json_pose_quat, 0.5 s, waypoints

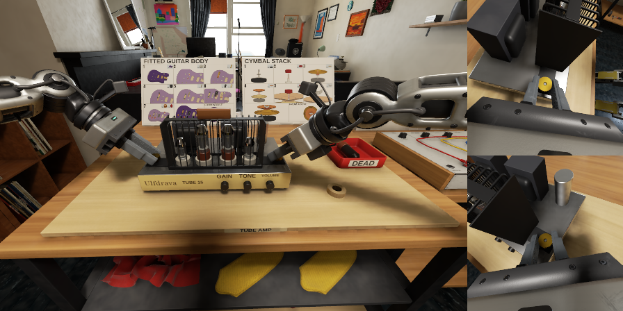R 527 -79 89, 49 51 -71, 72 -70 0, 26. L 504 215 87, 11 -70 -71, -99 -15 0, 24. Base. Head 3 30. Camera 131 5 310, 86 5 -50, 5 -100 0
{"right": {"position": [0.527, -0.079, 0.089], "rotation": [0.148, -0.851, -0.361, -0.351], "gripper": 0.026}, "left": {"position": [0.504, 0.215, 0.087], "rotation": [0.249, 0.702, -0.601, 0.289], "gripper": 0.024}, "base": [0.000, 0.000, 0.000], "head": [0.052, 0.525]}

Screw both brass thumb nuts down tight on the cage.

{"right": {"position": [0.527, -0.080, 0.088], "rotation": [0.138, -0.863, -0.329, -0.358], "gripper": 0.000}, "left": {"position": [0.502, 0.214, 0.088], "rotation": [0.257, 0.679, -0.627, 0.283], "gripper": 0.000}, "head": [0.050, 0.525]}
